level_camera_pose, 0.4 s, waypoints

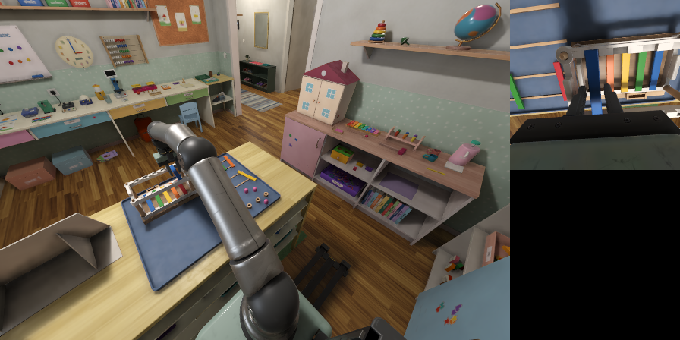R -393 572 627, 0 100 0, -77 0 -64, 30. Base. Camera 732, 0 67 74, 100 0 0
R402643407500600500423500436030 B500500500

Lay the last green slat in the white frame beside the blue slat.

R402639407500600500423500436030
